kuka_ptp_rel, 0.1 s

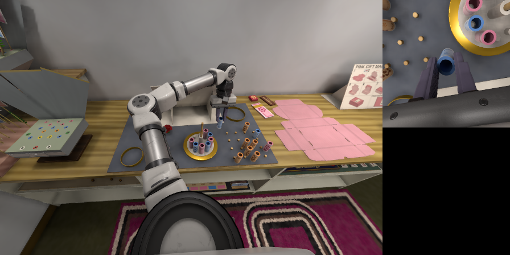R joints -27 95 85 90 71 101 112, 710 -180 158, -25 -2 -97, -5 100 0, 23. Torso joints 625. Base. Head -3 48. Camera 248 -4 614, 67 -3 -74, -5 -100 0

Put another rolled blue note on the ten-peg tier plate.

PTP_REL {A1 -2.93, A2 1.39, A3 0.50, A4 1.07, A5 -1.60, A6 -0.04, A7 2.45}
GRIP(20.6)
SET_torso({t1 -1.1})
